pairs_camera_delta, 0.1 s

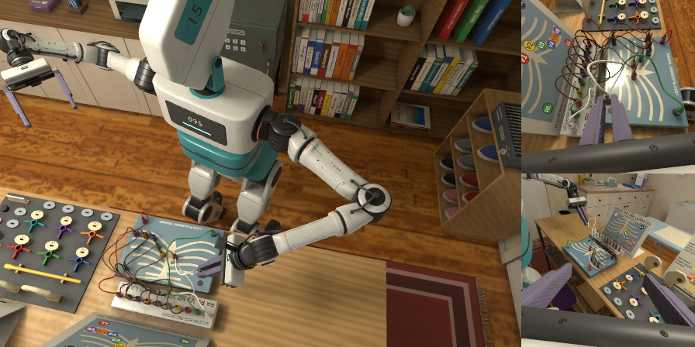R -647 -184 1038, 49 87 -2, -83 46 -31, 128. L -168 286 980, -68 39 62, 1 -84 54, 11. Base. Camera 1145, 2 -53 -84

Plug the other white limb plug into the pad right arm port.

R: position x=+0 y=+0 z=+0 | L: position x=-10 y=+8 z=+17 rotation rx=+0.0 ry=-2.9 rz=+1.9 grip=-11 | base forward=+0 left=+0 turn_left=+0.0
